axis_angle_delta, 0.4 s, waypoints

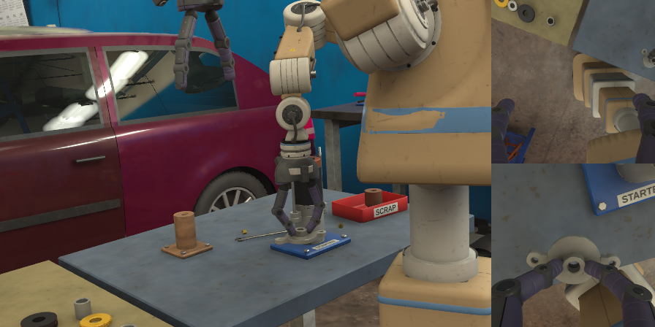R 286 -61 94, 0 1 -100, -69 -72 0, 21, tips 0 -18 146, 0 19 146. L 301 241 426, 0 0 -100, 0 -100 0, 126, tips 0 75 146, 0 -74 147. Base. Camera -159 1047 470, 44 -88 -19, -90 -43 -7

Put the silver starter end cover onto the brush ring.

right position: 1.0 -4.0 15.3; rotation: -0.02 0.01 1.00 10.6; gripper: 0.6; thumb: 0.0 0.8 -0.3; index: 0.0 -1.3 -0.5
left position: 0.0 0.0 0.0
base: 0.0 0.0 0.0
